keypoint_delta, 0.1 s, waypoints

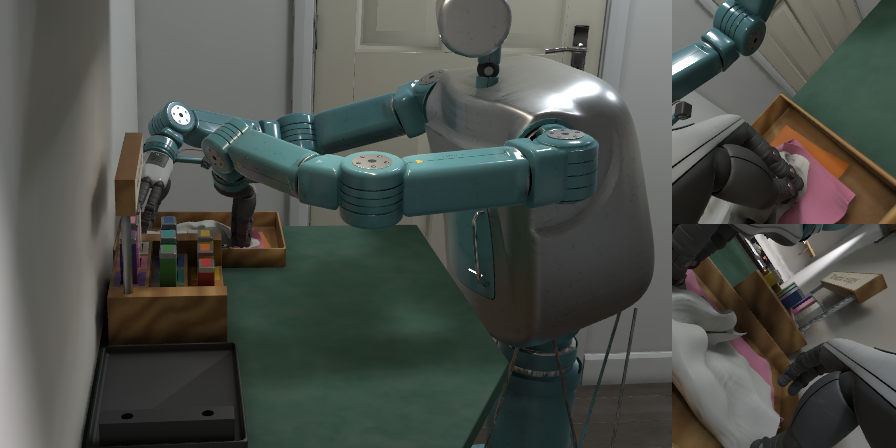R -315 584 1660, -22 92 -33, 2 -33 -94, 62, tips 15 8 124, 21 85 125, 4 85 125. L -139 594 1636, 0 100 -1, 2 -1 -100, 0, tips 13 -45 123, 22 -45 124, 3 -44 124. Base. Camera 1416, 1 32 95, 100 -4 0

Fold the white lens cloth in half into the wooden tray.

R499501499502501505501499497t501499500i500500500m500500500 L500499499501500501501500501t506476488i497515493m502506497 B500500500
